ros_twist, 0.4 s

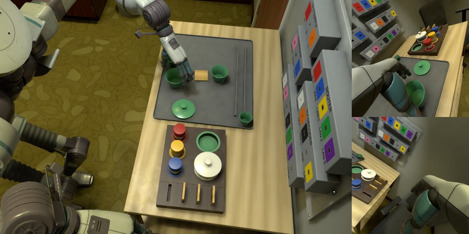R 576 -395 321, 0 0 -100, 100 0 0, 119, tips 21 -14 152, 30 130 154, 6 130 155. L 615 318 87, 0 -1 -100, -79 61 -1, 111, tips 21 8 153, 34 -124 155, 9 -124 155. Base. Camera 727 -524 1060, -7 54 -84, 99 12 -1

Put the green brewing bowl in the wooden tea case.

right_twist: {linear: {x: 0.000, y: 0.000, z: 0.000}, angular: {x: 0.00, y: 0.00, z: 0.00}}
right_gripper: {position: 0.119}
right_thumb: {thumb_x: 0.000, thumb_y: 0.000, thumb_z: 0.000}
right_index: {index_x: 0.000, index_y: 0.000, index_z: 0.000}
right_middle: {middle_x: 0.000, middle_y: 0.000, middle_z: 0.000}
left_twist: {linear: {x: 0.000, y: -0.001, z: -0.041}, angular: {x: 0.00, y: 0.02, z: 0.00}}
left_gripper: {position: 0.102}
left_thumb: {thumb_x: 0.000, thumb_y: -0.008, thumb_z: 0.000}
left_index: {index_x: 0.000, index_y: 0.013, index_z: 0.000}
left_middle: {middle_x: 0.000, middle_y: 0.011, middle_z: 0.000}
cmd_vel: {linear: {x: 0.000, y: 0.000}, angular: {z: 0.000}}
